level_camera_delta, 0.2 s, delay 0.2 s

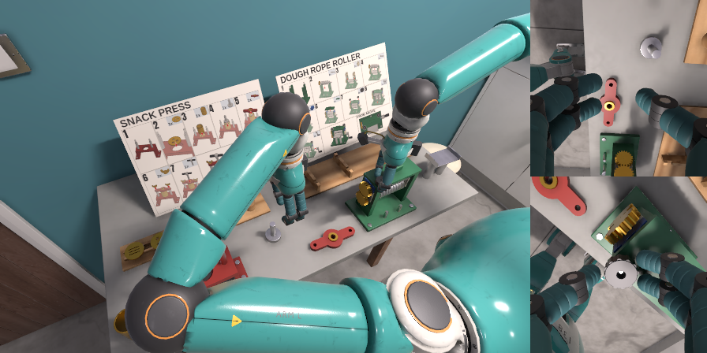R 263 558 461, -1 100 0, 31 1 95, 30, tips 0 -24 146, 12 23 147, -12 24 147. L 19 505 350, 0 100 -1, -41 1 91, 28, tips 0 23 145, 12 -22 147, -12 -22 147. Base. Camera 726, -4 75 66, 100 5 0

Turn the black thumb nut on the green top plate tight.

R502500501501391500502t500499500i500501500m500500500 L500499500500500500501t500501500i500500500m500499500 B500500500
